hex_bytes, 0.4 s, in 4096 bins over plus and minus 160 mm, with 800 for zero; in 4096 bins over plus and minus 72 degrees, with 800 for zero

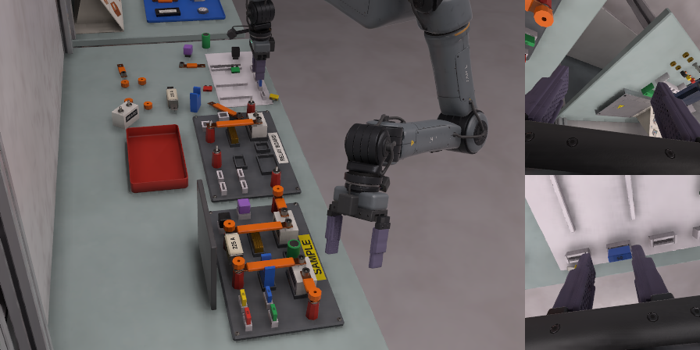R 33 1029 1857, 0 100 0, -19 0 98, 43. L 209 861 873, -7 86 -51, 67 -34 -66, 94. Base. Camera 1098, 3 61 79, 100 -5 0

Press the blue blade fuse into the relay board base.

7AE85381A8008008008BD800800800800800800000800800800
